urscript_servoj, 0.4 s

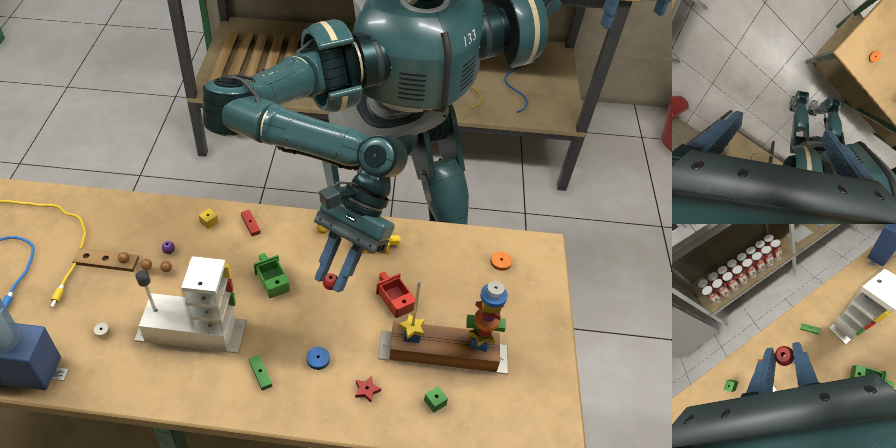R joints 122 52 -109 95 -111 98 91, 540 -397 222, 35 -54 -76, -83 -55 1, 25. L joints 13 139 22 102 -32 107 -154, 273 315 376, 0 0 -100, 0 -100 0, 110. Torso joints 328. Base. Camera 1172 -633 1114, -62 24 -75, 36 93 0
servoj([2.1360, 0.9127, -1.9081, 1.6560, -1.9314, 1.7185, 1.5939]) # right
rq_move(198) # right
servoj([0.2290, 2.4262, 0.3882, 1.7732, -0.5580, 1.8705, -2.6961]) # left
rq_move(0) # left
set_torso([0.328])
set_base([0.000, 0.000, 0.0000])

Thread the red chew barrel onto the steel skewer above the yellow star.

servoj([2.1543, 0.8063, -1.8663, 1.7607, -1.8541, 1.6426, 1.5447]) # right
rq_move(209) # right
servoj([0.2288, 2.4265, 0.3885, 1.7723, -0.5576, 1.8707, -2.6963]) # left
set_base([0.000, 0.000, -0.0001])
